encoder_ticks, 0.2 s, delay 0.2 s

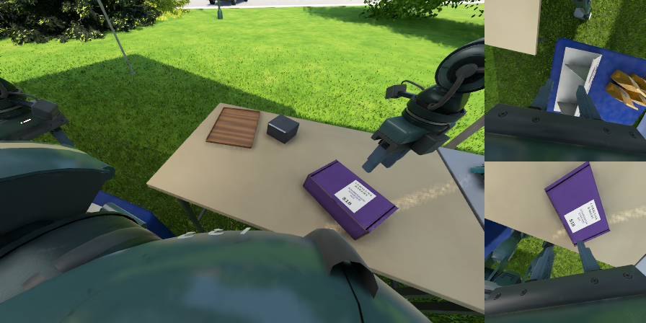R joints 117 35 -112 100 -69 81 18, 458 -146 273, 0 0 -100, 66 -75 0, 44. L joints 80 131 -71 121 -79 100 -93, 144 534 277, -7 -1 -100, -99 -9 7, 44. Torso joints 415. Base. Head 26 49. Camera 100 34 560, 59 29 -75, 44 -90 0
3378,2446,770,3186,1260,2965,2250,44,2961,3536,1236,3430,1153,3186,995,44,415,0,0,2048,2342,2602

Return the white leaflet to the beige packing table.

3378,2446,770,3185,1260,2965,2249,44,2901,3582,1215,3238,1121,3197,777,44,415,0,0,2048,2342,2602
